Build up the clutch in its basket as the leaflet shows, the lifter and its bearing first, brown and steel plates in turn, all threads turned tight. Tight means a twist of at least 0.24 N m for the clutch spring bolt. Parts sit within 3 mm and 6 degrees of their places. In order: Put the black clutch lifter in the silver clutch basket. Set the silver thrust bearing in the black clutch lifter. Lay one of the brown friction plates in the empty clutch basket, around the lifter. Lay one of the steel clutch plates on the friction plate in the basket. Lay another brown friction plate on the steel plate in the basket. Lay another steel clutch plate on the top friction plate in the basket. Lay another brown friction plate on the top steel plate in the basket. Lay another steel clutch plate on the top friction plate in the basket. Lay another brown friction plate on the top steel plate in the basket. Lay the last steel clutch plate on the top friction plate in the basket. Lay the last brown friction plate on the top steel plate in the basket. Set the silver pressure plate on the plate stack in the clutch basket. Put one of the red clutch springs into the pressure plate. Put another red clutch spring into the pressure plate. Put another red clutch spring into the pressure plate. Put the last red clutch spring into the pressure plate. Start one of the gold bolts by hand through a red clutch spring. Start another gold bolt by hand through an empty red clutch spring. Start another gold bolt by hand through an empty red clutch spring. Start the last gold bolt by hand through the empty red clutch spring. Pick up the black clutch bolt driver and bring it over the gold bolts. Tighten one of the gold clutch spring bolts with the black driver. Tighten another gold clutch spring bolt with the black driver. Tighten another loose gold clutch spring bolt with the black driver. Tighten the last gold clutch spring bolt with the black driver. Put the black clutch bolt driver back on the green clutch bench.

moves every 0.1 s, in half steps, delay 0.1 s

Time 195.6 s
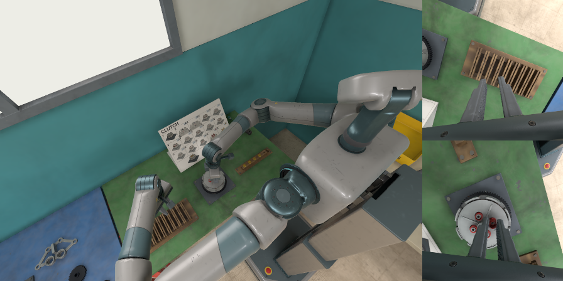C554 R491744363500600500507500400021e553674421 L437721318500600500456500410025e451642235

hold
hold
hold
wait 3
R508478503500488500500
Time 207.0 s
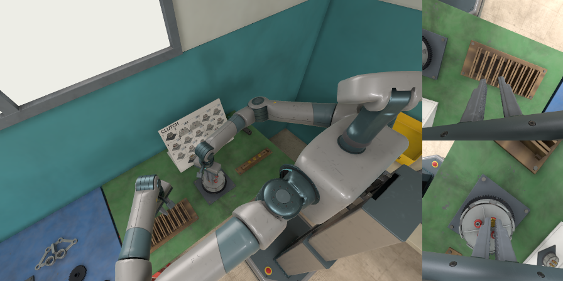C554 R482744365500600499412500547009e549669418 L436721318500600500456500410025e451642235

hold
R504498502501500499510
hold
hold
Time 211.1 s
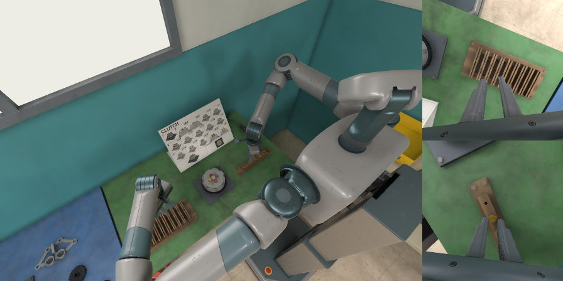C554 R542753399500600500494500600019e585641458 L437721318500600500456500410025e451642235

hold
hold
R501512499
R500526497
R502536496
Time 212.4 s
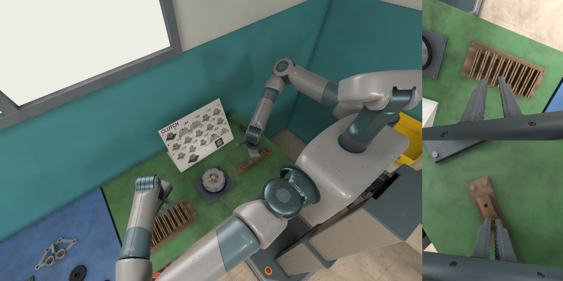C554 R541760399500600500492500600009e584647457 L437721318500600500456500410025e451642235

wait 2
R500468500e496472498
R496438496500498500500e493448498
R472414482500490500500e475428485
R447410464500482500500
R420412449500472500500
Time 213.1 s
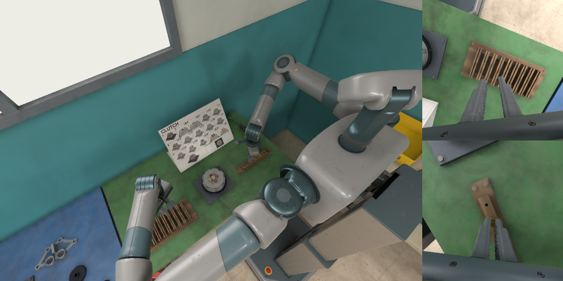C554 R540753398500600500491500600009e583640457 L437721318500600500456500410025e451642235

R400416440500466500500
R389426434500464500500
R385440430500462500500
R381460425499462501500
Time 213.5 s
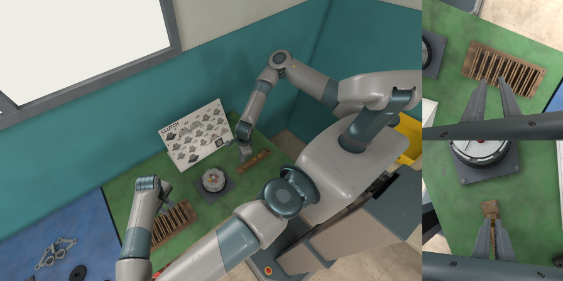C554 R526740390501600500475500597009e572631448 L436721318500600500456500410025e451642235

R378480425500462503500e414512414
R375500422500464503500e414528405 Le497500503
R378514425500466503500e418540404
R406528440500472503500 Le499504501
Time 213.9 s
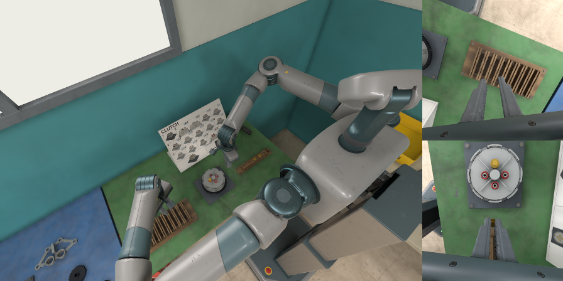C554 R506735379501600500455501589009e558631435 L437721318500600500456500410025e451642235

R438534460500482503500
R471530481500490503500e480544472
Re493532490
hold
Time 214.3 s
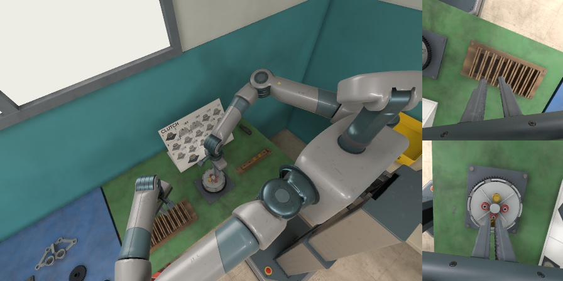C554 R493740371501600500445500583009e549639425 L436721318500600500456500410025e451642235

hold
hold
hold
R503500500
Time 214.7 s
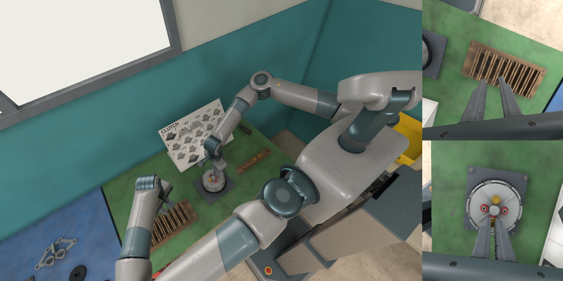C554 R492741371500600500444500583009e549641425 L437721318500600500456500410025e451642235

R503502500
hold
R503504500
R503504500
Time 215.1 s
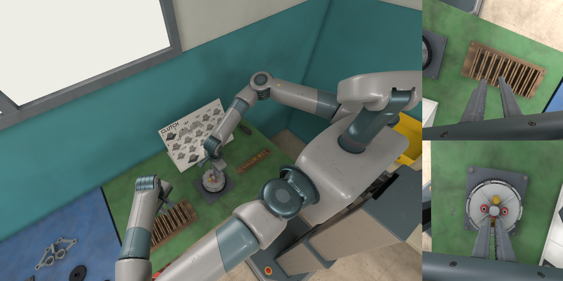C554 R492742371500600500444500583009e549641425 L437721318500600500456500410025e451642235

R503506500
R503498500
hold
hold
hold
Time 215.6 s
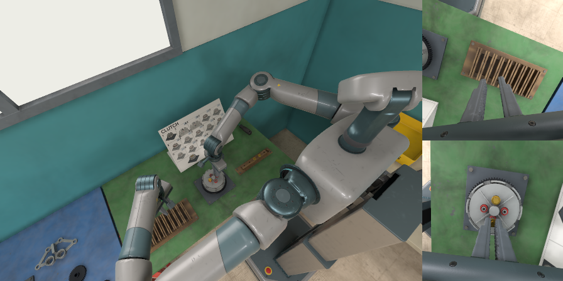C554 R492742371500600500444500583009e549641425 L437721318500600500456500410025e451642235

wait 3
R503498497
hold
R504500496
R506500500
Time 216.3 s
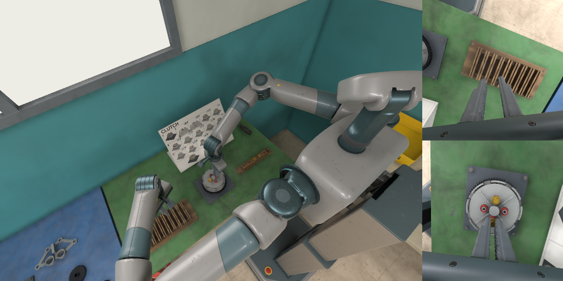C554 R492742371500600500444500583009e549641425 L437721318500600500456500410025e451642235

hold
R506500503
R503500503
R500500503
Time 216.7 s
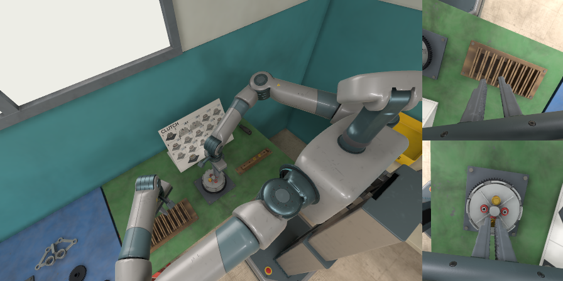C554 R492742371500600500444500583009e550641426 L436721318500600500456500410025e451642235

hold
R501500499
hold
R504500499
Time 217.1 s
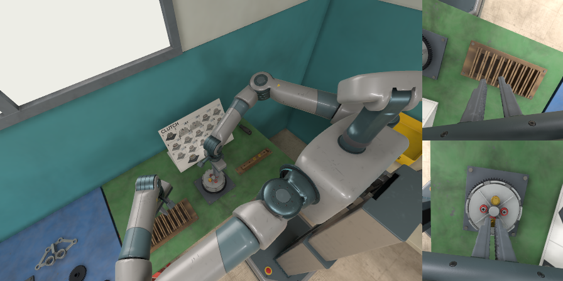C554 R492742371500600499444501583009e549641425 L437721318500600500456500410025e451642235

R506502500
R506504500
R506508500
R503508500
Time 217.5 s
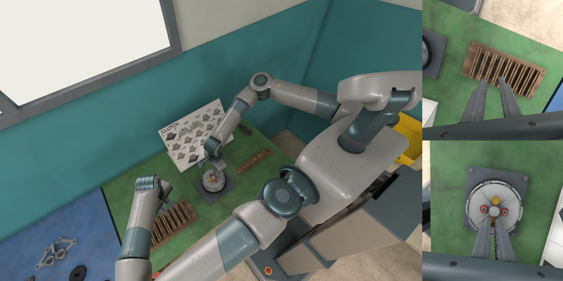C554 R492742371500600500444500583009e550642425 L436721318500600500456500410025e451642235

R503506500
hold
hold
R506500500500546500500
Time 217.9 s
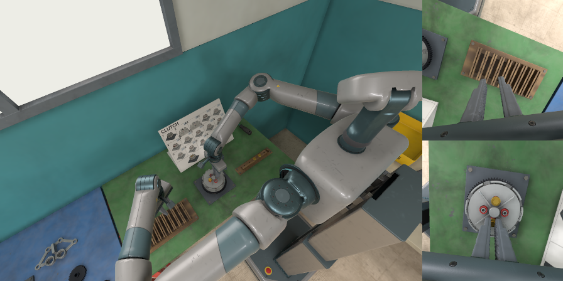C554 R492744371500600500444500583009e549643425 L437721318500600500456500410025e451642235

R504500499501592499500e496498493
R504500499501630499500
R504500499501644499500
R504500499500648500500e497500494 Le497500503
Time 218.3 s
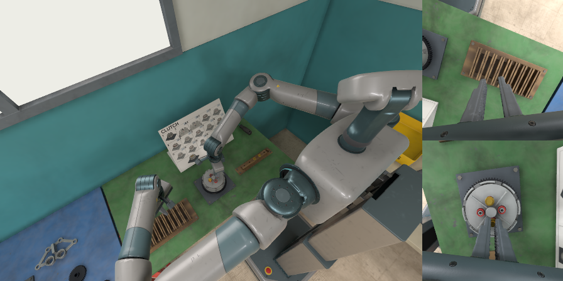C554 R492744371500600500478500597009e549642425 L436721318500600500456500410025e451642235

R504500499500648500500
R504500499500650500500e495494494
R503500497500650500500 Le499504501
R503500497500650500500
